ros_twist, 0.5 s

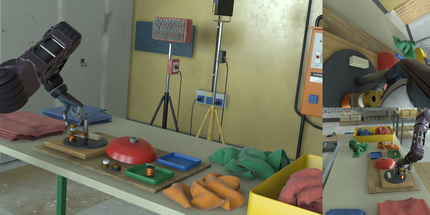R 503 5 104, -18 -19 -96, 71 -70 0, 13, tips 13 21 104, 13 56 105, 5 36 62, -8 34 55, -18 33 49. Base. Camera -644 -1061 505, 84 51 -20, 53 -84 7

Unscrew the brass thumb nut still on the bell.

twist: {linear: {x: 0.000, y: 0.000, z: 0.000}, angular: {x: 0.00, y: 0.00, z: 0.86}}
gripper: {position: 0.000}
thumb: {thumb_x: 0.001, thumb_y: 0.016, thumb_z: -0.004}
index: {index_x: 0.002, index_y: -0.018, index_z: -0.005}
middle: {middle_x: 0.000, middle_y: -0.001, middle_z: -0.003}
ring: {ring_x: 0.000, ring_y: 0.000, ring_z: -0.003}
little: {little_x: 0.001, little_y: 0.000, little_z: -0.002}
cmd_vel: {linear: {x: 0.000, y: 0.000}, angular: {z: 0.000}}
